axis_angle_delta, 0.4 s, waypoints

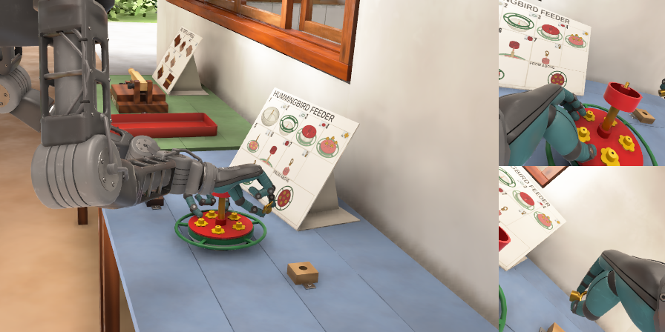R 441 -225 144, 58 -30 -75, 77 -8 63, 8, tips 17 28 124, 16 58 126, 6 44 68, -10 41 61. L 432 -16 56, 2 -78 -63, -99 5 -10, 52, tips 16 -14 124, 24 -80 125, 6 -81 125, -10 -40 66. Base. Camera -281 -1199 640, 54 78 -32, 83 -55 6

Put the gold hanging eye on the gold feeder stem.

right position: -0.7 5.8 2.6; rotation: -0.75 0.22 0.63 24.4; gripper: 0.0; thumb: 0.0 0.5 -0.1; index: 0.0 -0.3 -0.1; middle: 0.0 0.0 0.0; ring: 0.0 0.0 0.0
left position: -0.7 0.0 -1.2; rotation: 0.68 0.73 -0.07 1.1; gripper: 5.8; thumb: -0.8 0.5 -0.1; index: 0.0 0.0 0.0; middle: -0.3 -0.2 0.2; ring: 0.0 0.0 0.0
